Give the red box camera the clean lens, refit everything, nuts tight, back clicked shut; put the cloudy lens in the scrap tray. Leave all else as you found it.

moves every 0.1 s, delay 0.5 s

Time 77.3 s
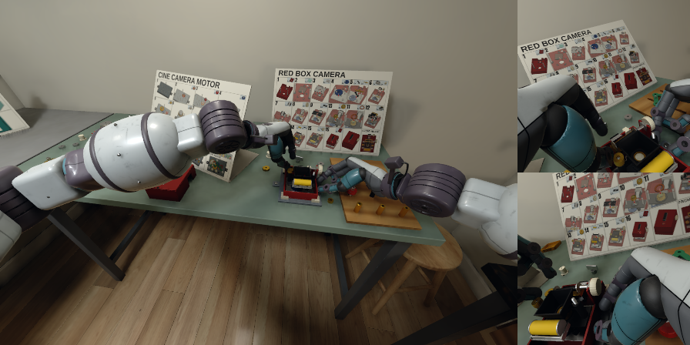C539 R547597359424562517522500598006t519539652i524576654m509554591e660556240 L520583367543590510458530414006t519459652i523419655m508445593e376568312 E509539

L504504487t516506502e501501500
L492501495t510499501
L479498507t503496500
L480498518t498495499
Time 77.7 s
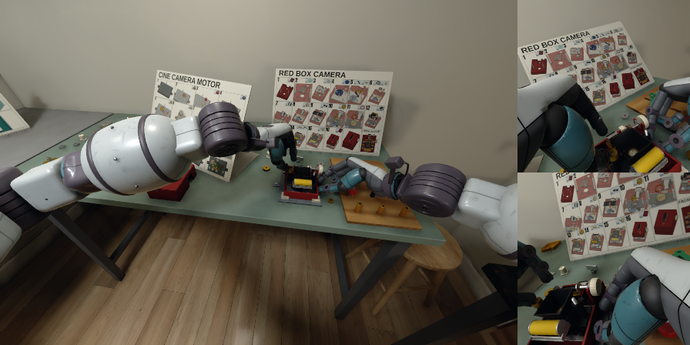C539 R547597359424563517522500598006t519539652i524576654m509554591e661556239 L521582364543590511458530414009t513462652i523419655m508445593e376569311 E509539

L495498525t495495499
L508500520t495496499
L512503508e513500509
L507503498
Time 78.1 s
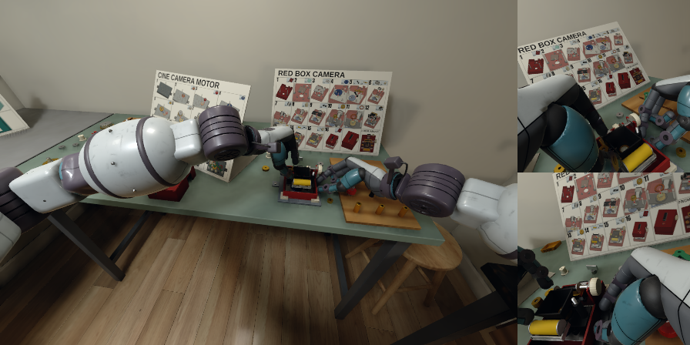C539 R546597359424562517522500598005t519539652i524576654m509554591e660556240 L520583361543590510458530414018t527471655i523419655m508445593e375569311 E509539

L498501494
L494501492t503501500
L495501490t503504501
L498501489
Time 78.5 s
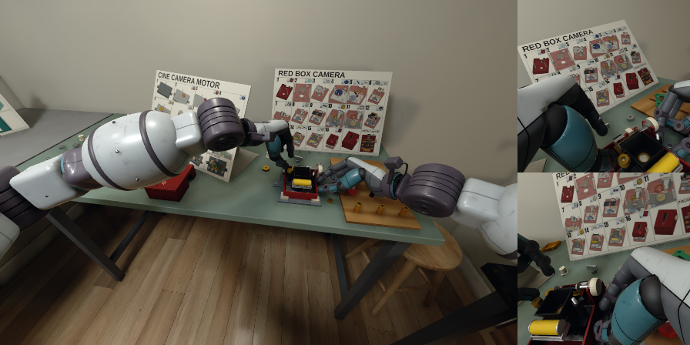C539 R546597359424562517522500598006t519539652i524576654m509554591e660556240 L520583369543590510458529414012t522465653i523419655m508445593e375568311 E509539

L502501489t504507502
L506501490t506509502
L510502492t508510503
L509503491t512509503
